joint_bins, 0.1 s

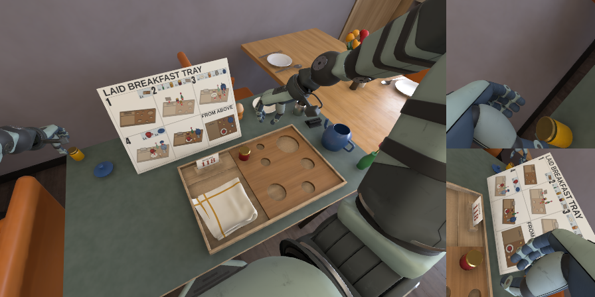R joints 165 19 -35 117 -35 -28 -59, 429 -330 203, -1 0 -100, 76 65 0, 20, tips 13 23 105, 18 56 106, 3 55 105, -10 56 102. L joints 102 27 50 52 28 -7 -54, 729 279 83, 13 -1 -99, -99 6 -13, 55, tips 13 -6 104, 17 -73 105, 3 -73 105, -11 -74 102. Torso joints 679. Base. Head -26 53. Camera 121 -33 604, 54 -27 -80, -44 -90 0

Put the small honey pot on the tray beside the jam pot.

128 128 128 128 128 128 128 63 128 128 128 128 128 128 128 128 128 128 128 128 125 127 128 127 125 130 129 159 128 125 128 128 131 128 128 131 128 128 131 128 128 128 128 128 128 128
